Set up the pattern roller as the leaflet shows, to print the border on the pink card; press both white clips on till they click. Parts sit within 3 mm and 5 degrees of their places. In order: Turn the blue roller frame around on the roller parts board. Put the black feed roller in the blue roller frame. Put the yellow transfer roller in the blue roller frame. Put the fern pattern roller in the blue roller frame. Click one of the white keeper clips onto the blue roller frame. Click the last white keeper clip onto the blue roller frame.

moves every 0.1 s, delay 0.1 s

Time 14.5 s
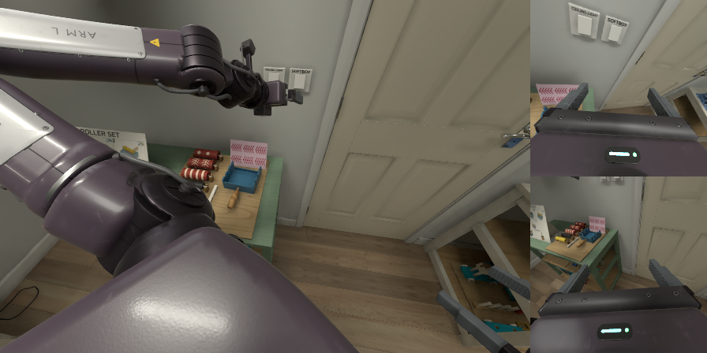C549 R584588271471542586595502531110e586595149 L511567381547551572588472462110e412511302

hold
hold
hold
L495507500497496499460e499506508
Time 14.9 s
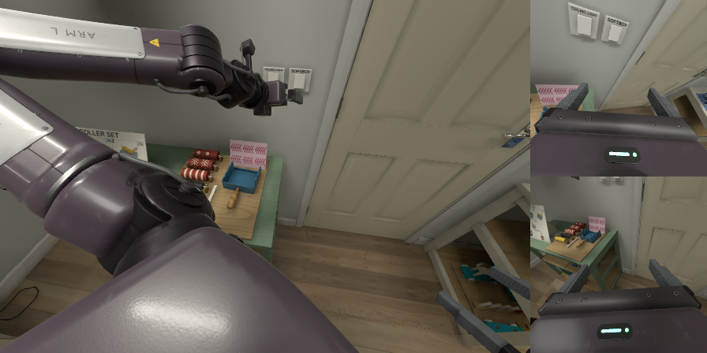C549 R583588271471542586595502531110e586595148 L511567381547551572588472462110e412511301

L490516501494492499460e498512514
L485523502491489499460e501508514
L482527501490487498460
L482529500489486498460
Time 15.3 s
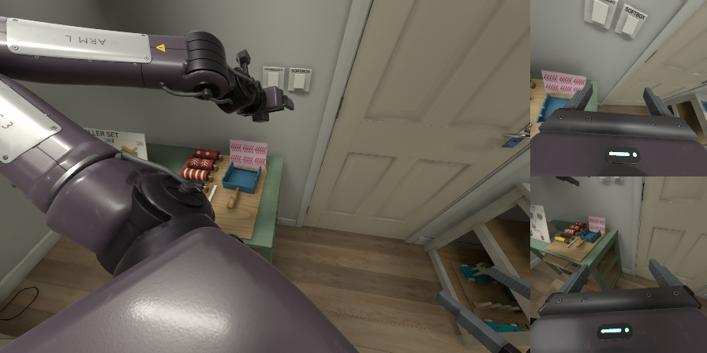C549 R584588271471542586595502531110e586595148 L506574382539558572592467477086e411514305

L482529500489486498460
L482528500489486498462
L482528500489486498500
L482528500489485498500
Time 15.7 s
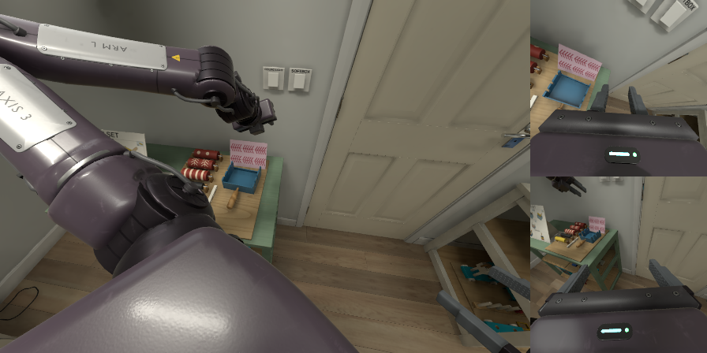C549 R584588271471542586595502531110e586595148 L499587382526568568592462502028e414514310

L482529500489485498500
L482529500489486498500
L482529499489486498500
L482529499489486498500
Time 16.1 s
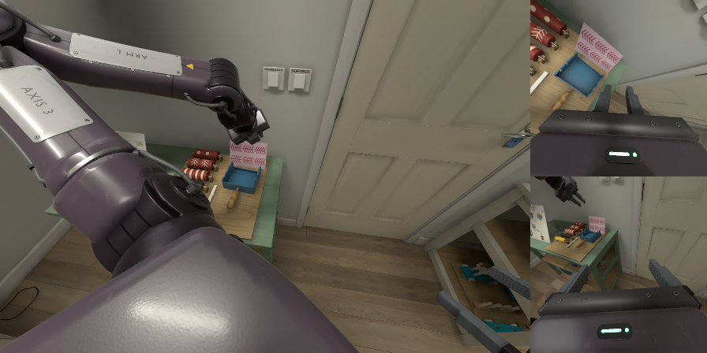C549 R584588271471542586595502531110e586595148 L491601382514579560588462529026e416516316

L483528499489486498500
L483528499489486497500
L483528499489486497500
L483528498489486498500
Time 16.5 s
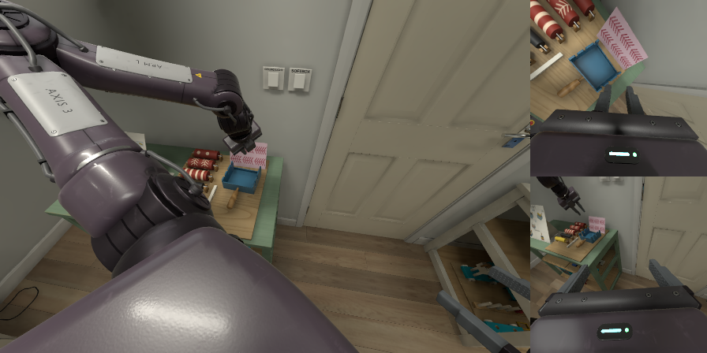C549 R583588271471542586595502531110e586595148 L484613382506587548577465553026e418520321

L483528498489486498500
L483528498489486498500
L484528498489486498500
L484527498489486498500
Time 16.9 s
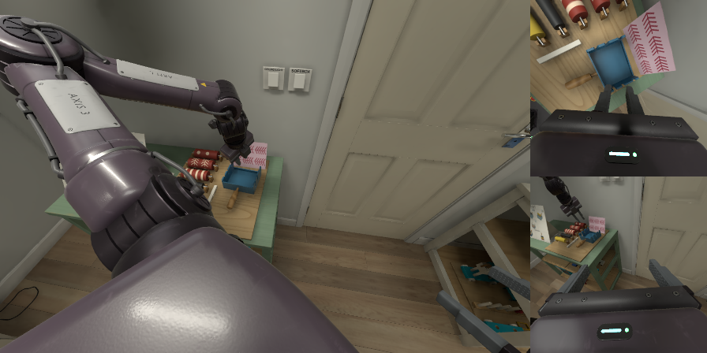C549 R583588271471542586595502531110e586595148 L477626382500594533562474574026e419525326

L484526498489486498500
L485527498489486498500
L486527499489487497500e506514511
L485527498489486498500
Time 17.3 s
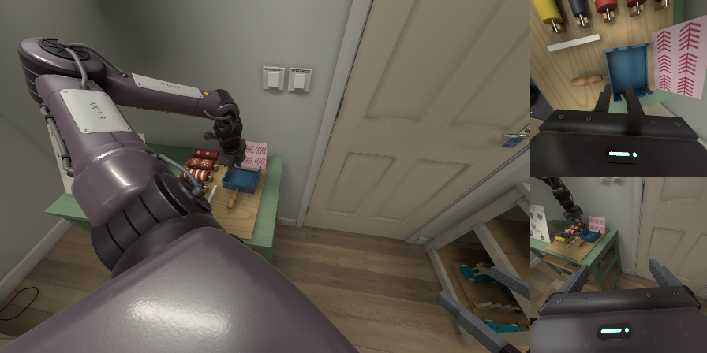C549 R583588271471542586595502531110e586595148 L470639382498599516544486589026e420532330

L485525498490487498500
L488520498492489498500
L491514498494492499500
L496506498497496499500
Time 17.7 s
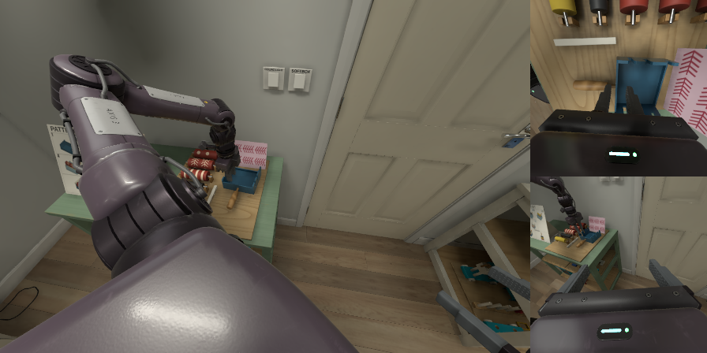C549 R583588271471542586595502531110e586595148 L464650381500600502527498596026e422538334

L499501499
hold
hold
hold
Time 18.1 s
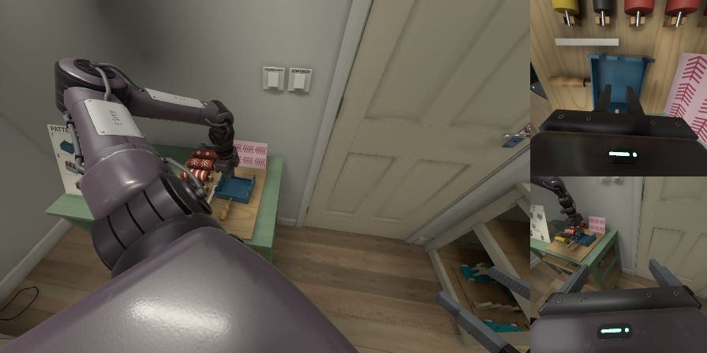C549 R583588271471542586595502531110e586595148 L463651381500600500525500597026e422540335

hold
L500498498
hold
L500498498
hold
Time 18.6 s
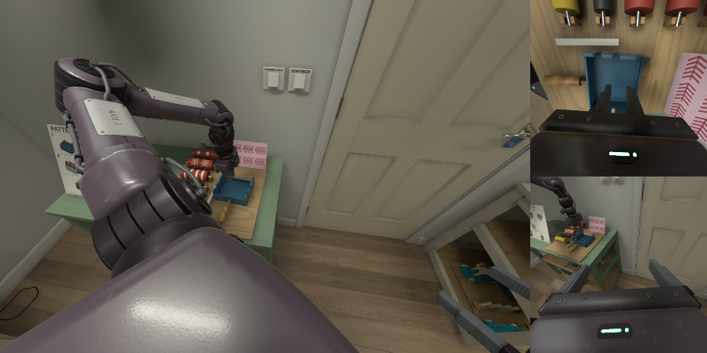C549 R583588271471542586595502531110e586595148 L464651381500600500525500597026e422540334

hold
L495499490
L491499480500499501500
L487498471
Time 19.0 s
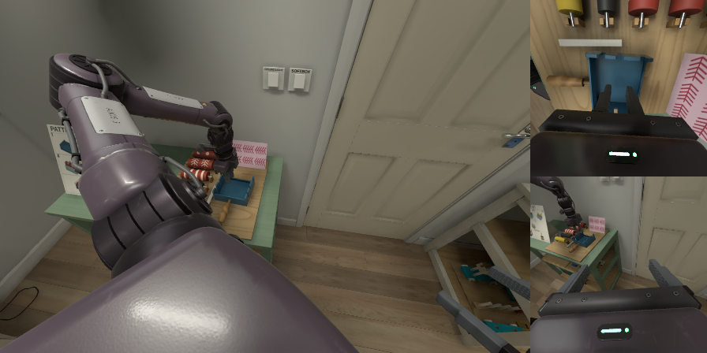C549 R583588270471542586595502531110e586595148 L462651378500600500525500597026e422538334

L486498467500499500500
L488499472
L491500480
L495500489
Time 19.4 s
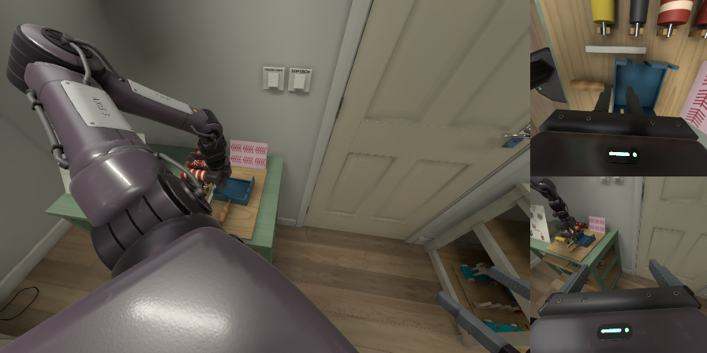C549 R583588271471542586595502531110e586595148 L457650367500600500523500597026e421528329

hold
hold
hold
L500509499
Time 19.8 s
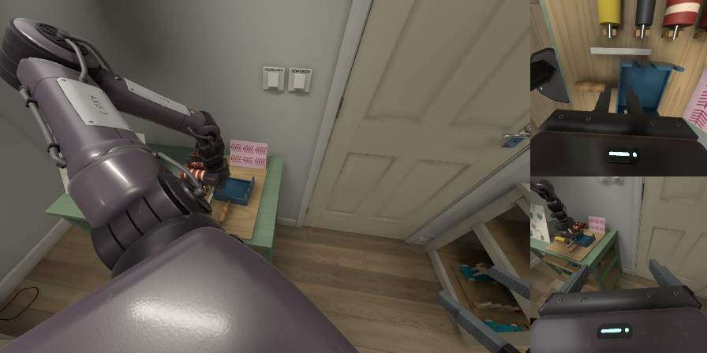C549 R584588271471542586595502531110e586595148 L456651365500600500523500597026e420526328

L499519500
L499523499
L499522500
L500517499
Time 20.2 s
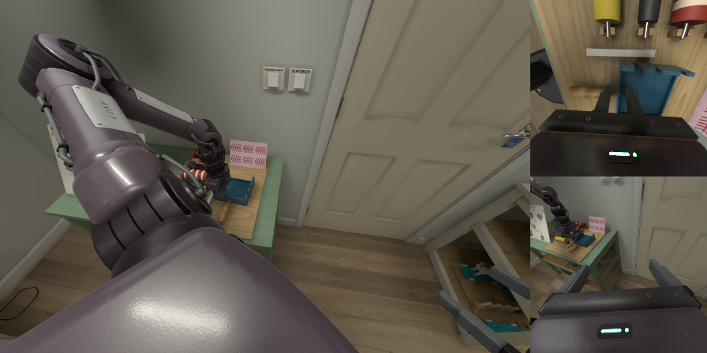C549 R584588271471542586595502531110e586595148 L456659365500600500523500597026e421531331

L500511498
L500505498
L500501499
hold
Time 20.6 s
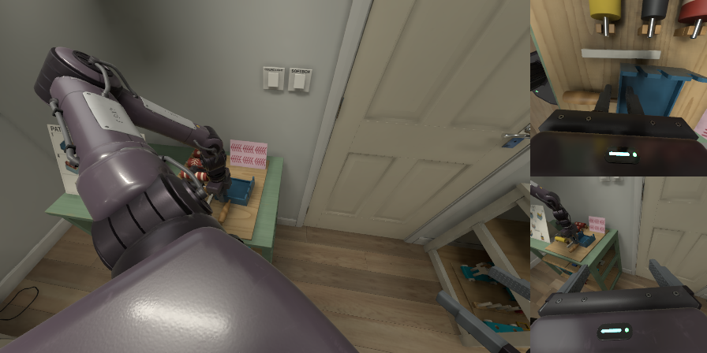C549 R584588271471542586595502531110e586595148 L456663365500600500523500597026e421536333

L500499499500500500474
hold
hold
hold
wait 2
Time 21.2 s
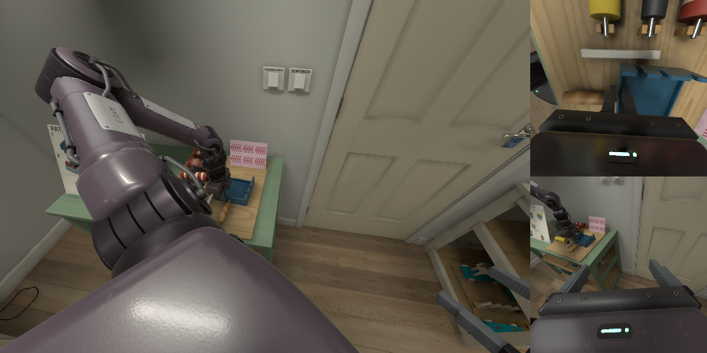C549 R584588271471542586595502531110e586595148 L456663365500600500523500597005e421536333

L500498498
L500493498
L500487499
L500481500
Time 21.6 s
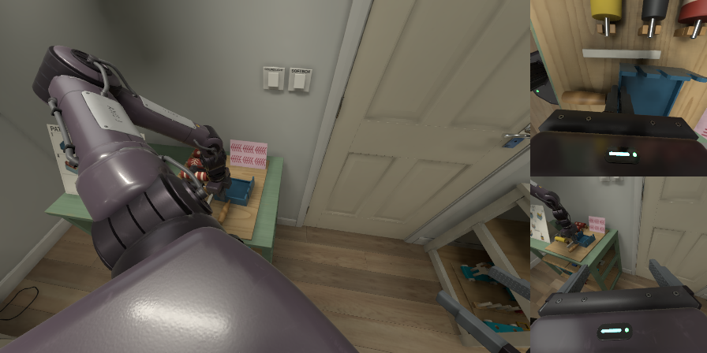C549 R584588271471542586595502531110e586595148 L456662365499600499523501597004e421535332

L499480499
L500486499501500499500
hold
hold
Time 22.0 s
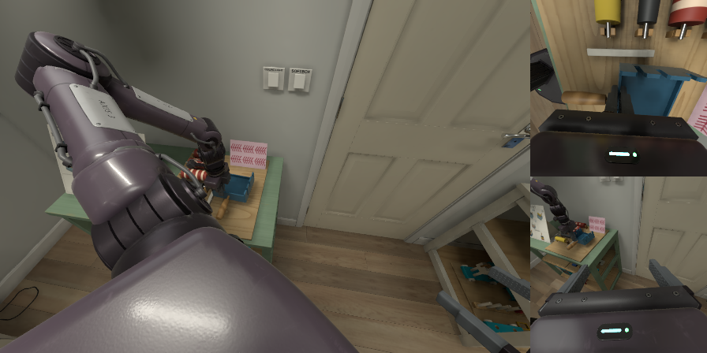C549 R584588271471542586595502531110e586595148 L456656365500600500523500597004e421531330

hold
L501498500501505499500
L503498501501510499500
L504498502501514499500
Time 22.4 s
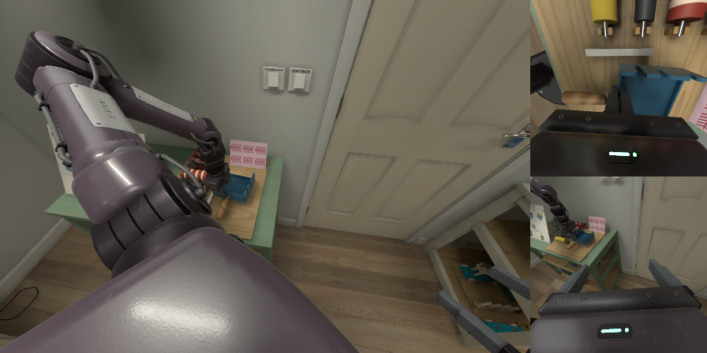C549 R584588271471542586595502531110e586595148 L457656365500600500528500596004e421530330

L504498503501517500500
L504498503501518500500
L505498503500518499500
L505497503500518499500
